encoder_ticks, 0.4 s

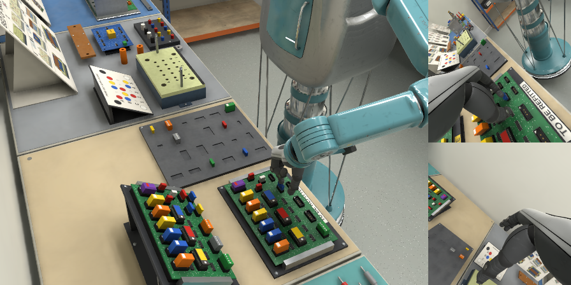R joints 123 2 -87 89 -101 92 -94, 466 68 394, 0 0 -100, 100 0 0, 96, tips 15 -12 123, 21 106 124, 4 106 125. L joints 26 74 -36 94 104 -71 -85, 366 412 52, 0 13 -99, 0 99 13, 14, tips 15 -26 124, 16 -66 125, 6 -44 74. Torso joints 329. Base. Camera 806 944 780, -32 -67 -67, -91 42 1
3445,2069,1057,3055,904,3098,981,96,15,-12,123,21,106,124,4,106,125,2347,2892,1634,3115,3230,1238,1077,14,15,-26,124,16,-66,125,6,-44,74,329,0,0,2048

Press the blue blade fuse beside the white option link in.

3441,2060,1053,3041,902,3094,975,96,15,-12,123,21,106,124,4,106,125,2346,2853,1614,3015,3291,1237,971,16,15,-25,124,15,-69,125,6,-44,74,330,0,0,2048
